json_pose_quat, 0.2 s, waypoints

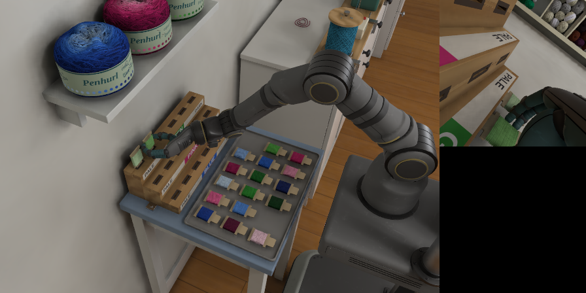R 655 131 131, 98 1 -18, -1 100 0, 34, tips 13 16 104, 18 62 105, 3 62 105. Base. Camera 184 726 922, 28 -61 -74, -91 -42 0
{"arm": {"position": [0.655, 0.131, 0.131], "rotation": [0.638, -0.004, 0.770, 0.004], "gripper": 0.034, "thumb": [0.013, 0.016, 0.104], "index": [0.018, 0.062, 0.105], "middle": [0.003, 0.062, 0.105]}, "base": [0.000, 0.000, 0.000]}

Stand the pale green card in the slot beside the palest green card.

{"arm": {"position": [0.644, 0.131, 0.131], "rotation": [0.615, -0.002, 0.789, 0.006], "gripper": 0.038, "thumb": [0.013, 0.015, 0.105], "index": [0.018, 0.065, 0.105], "middle": [0.003, 0.065, 0.105]}, "base": [0.000, -0.001, 0.001]}
